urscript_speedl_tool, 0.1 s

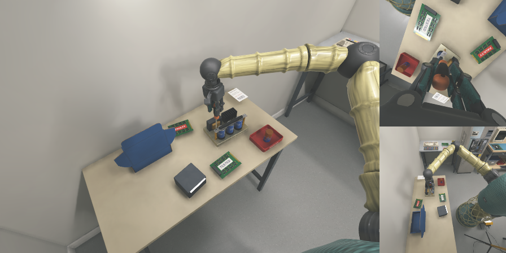R 65 674 657, 9 99 7, -76 2 65, 31. Base. Camera 970, -7 77 63, 100 9 0

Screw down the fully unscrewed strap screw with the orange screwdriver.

speedl(in_tool([0.000, 0.018, 0.004, 0.21, 0.04, 2.10]), a=5)
rq_move(255)
set_base([0.000, 0.000, 0.00])
